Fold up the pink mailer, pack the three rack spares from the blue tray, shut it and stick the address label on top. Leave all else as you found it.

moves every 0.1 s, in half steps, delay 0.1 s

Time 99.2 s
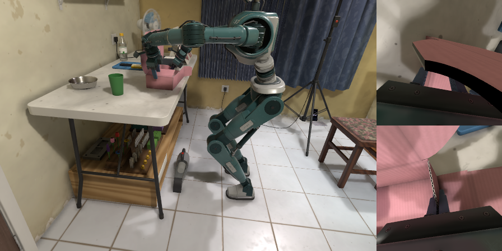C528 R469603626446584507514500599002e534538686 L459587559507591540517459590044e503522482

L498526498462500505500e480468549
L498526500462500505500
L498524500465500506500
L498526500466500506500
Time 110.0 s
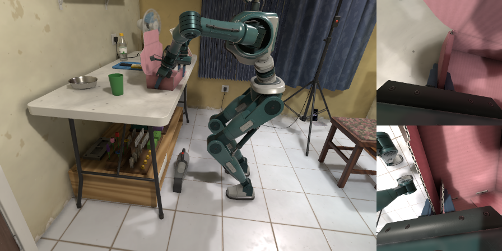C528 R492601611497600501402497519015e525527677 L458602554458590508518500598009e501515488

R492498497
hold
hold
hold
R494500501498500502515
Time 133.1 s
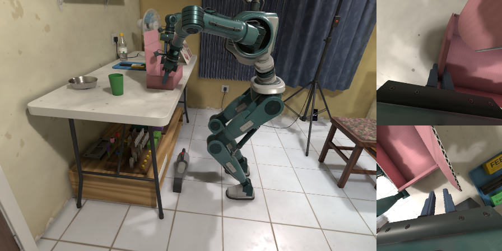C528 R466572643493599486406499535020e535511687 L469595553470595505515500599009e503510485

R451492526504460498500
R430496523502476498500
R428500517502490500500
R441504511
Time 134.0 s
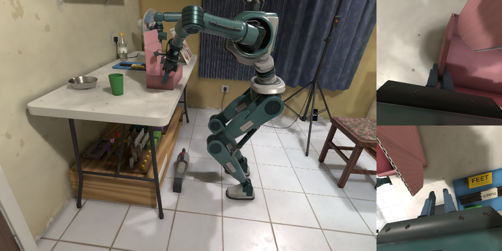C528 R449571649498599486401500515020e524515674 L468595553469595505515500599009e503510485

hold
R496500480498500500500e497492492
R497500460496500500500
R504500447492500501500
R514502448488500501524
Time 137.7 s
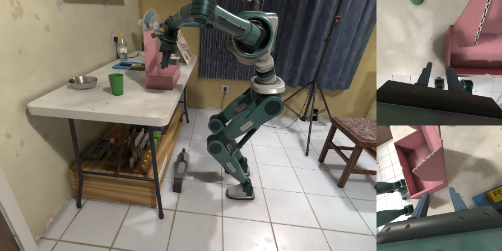C528 R465567636479582447409503541050e545520696 L473569541481598503533503595045e514500472

R549464508503562490500 L587460471502486498500
R549466506501564490500 L596464478504478502500e551484455
R549464506501564490500 L596466480504476502500e550484462
R551464508503564490500 L581472484502480502500
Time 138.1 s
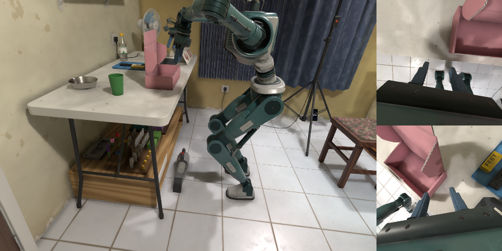C528 R475559638463585463437506578050e558513701 L492560536480598503520501598051e525497463

R552466510503562490500 L557482487502486500500
R551468508501562490500 L529492492502492500500
R551468508501562490500
R554466510503562490500
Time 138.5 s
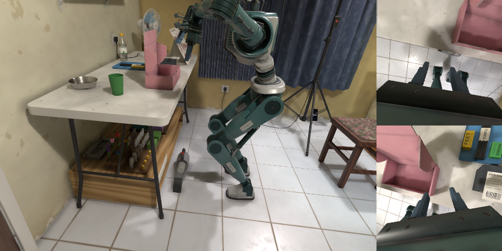C528 R485553639456588481473507596050e562510702 L500558534479598503514500599051e529497460

R556464509503564490500e501462490
R555466507503564490500
R557468507503564490500 L500500500
R557468507503562490500
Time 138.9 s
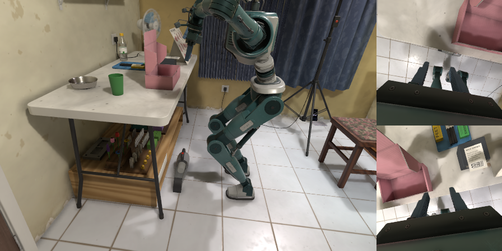C528 R498544642459591507526504597050e563501700 L500558534479598503514500599051e529497460

R553468508503558490500
R545474505501546492500e496464482
R533482504501534494500
R518490502502520496500
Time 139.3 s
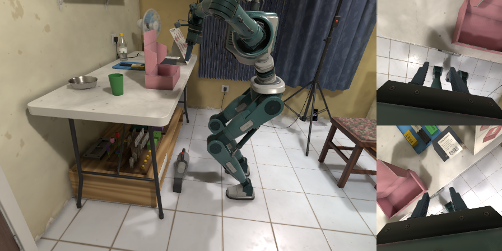C528 R508538643468592522558501582050e562494697 L500558534479598503514500599051e529497460

hold
R500500500500500498500
hold
hold
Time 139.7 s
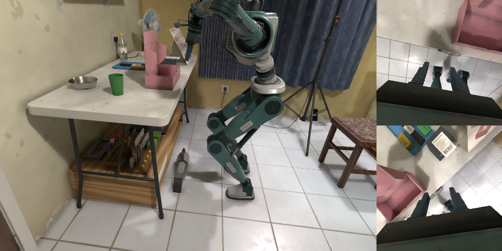C528 R508538643470593523560500580050e561494696 L500558534479598503514500599051e529497460

hold
B499497505
B499492514
B498485524
B497479534
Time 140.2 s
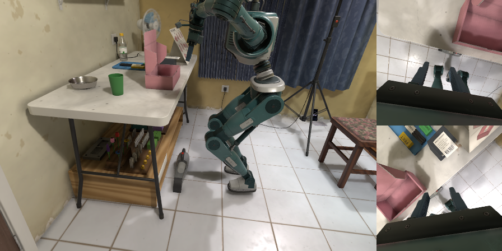C528 R507538643469593522557500582050e557494698 L502558534479598502510500600051e534497460

B496474542
B496470549
B496467554
B495465557
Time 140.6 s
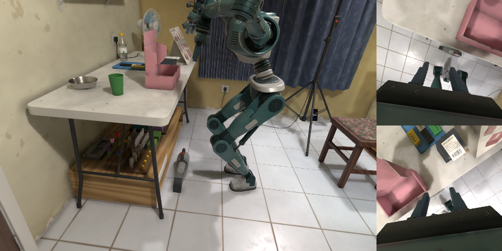C528 R500538643467593517545500589050e543494704 L512558534479598500496500600051e553497465

B495464559
B495464560
B496465558
B496467555
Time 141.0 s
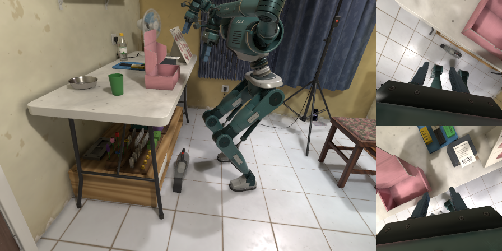C528 R493538641464593511528500596050e524494709 L523558535479598496478500598051e576497475

B496470549
B496474542
B497479534
L500500500 B498485526
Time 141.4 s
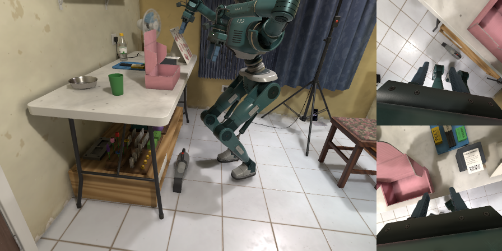C528 R488538639463593507517500599050e513494710 L531558538480598493467500594051e589497483

B499491516
hold
hold
R497502501500500500512 B500500500
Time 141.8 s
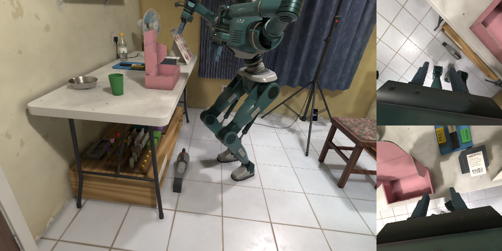C528 R487538638463593505513500599050e506494710 L533558538480598493463500593051e595497488

R484510508
R466520520
R444534531
R427542539
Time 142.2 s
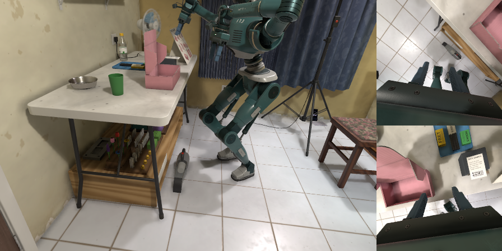C528 R480542641463593505513500599062e507499713 L533558538480598493463500593051e595497488

R419548544
R417548548
R417548548
R416548545e505524513
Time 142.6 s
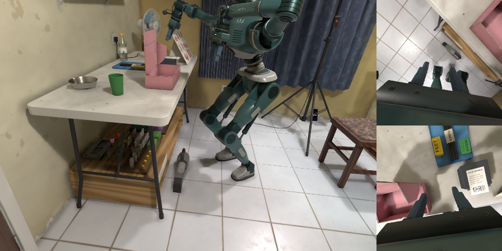C528 R465551650464593505513500599062e508506718 L533558538480598493463500593051e595497488

R417548544e503516508
R419546544
R419546544501502503500
R419548544
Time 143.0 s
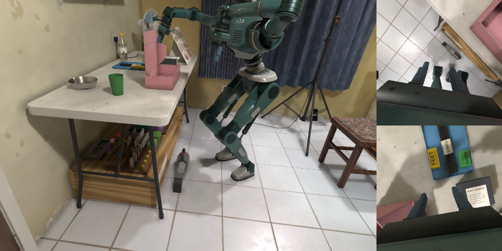C528 R447561659464593505513500599062e509510720 L533558538480598493463500593051e595497488

R417548544
R416546545
R416546545
R417548544e473508471
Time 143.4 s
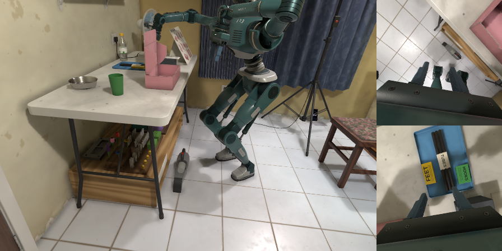C528 R428573671463593506513499599062e505515717 L533558538480598493463500593051e595497488

R418548542e471508466
R420544541e471514464
R436534534e474518468
R454524522e481510473
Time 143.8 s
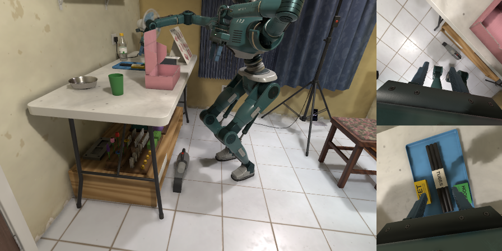C528 R413582679464593506513499599062e500516711 L533558538480598493463500593051e595497488

R475512509e491508485
Re496502494
hold
hold
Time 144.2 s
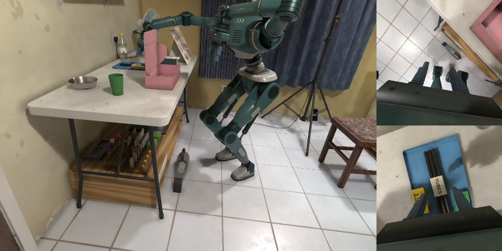C528 R409584681463593505513500599062e497518707 L533558538480598493463500593051e595497488

hold
hold
R500498500
hold
hold
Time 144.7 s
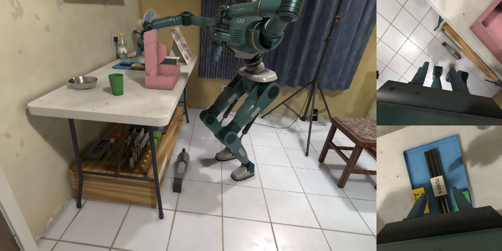C528 R409584681463593505513500599062e497518707 L533558538481598493463500593051e595497488

hold
E491500
E467500
E435500
E407500
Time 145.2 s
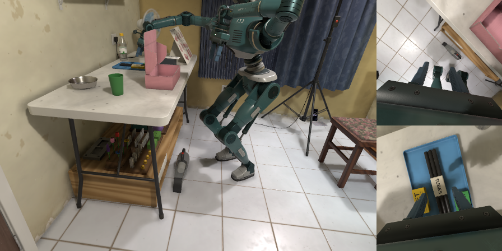C528 R409584681463593505513500599062e497518707 L533558538481598493463500593051e595497488

E396500
E406500
E436500
hold
